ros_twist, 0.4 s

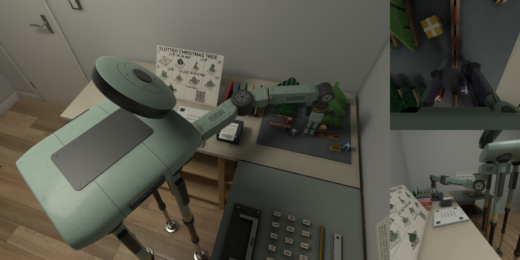R 837 -314 46, -1 0 -100, -91 -42 1, 28. Base. Camera -105 -533 1097, 41 49 -77, 70 -71 -9

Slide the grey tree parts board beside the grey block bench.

twist: {linear: {x: -0.001, y: 0.000, z: -0.044}, angular: {x: 0.00, y: 0.00, z: 0.00}}
gripper: {position: 0.028}
cmd_vel: {linear: {x: 0.000, y: 0.000}, angular: {z: 0.000}}
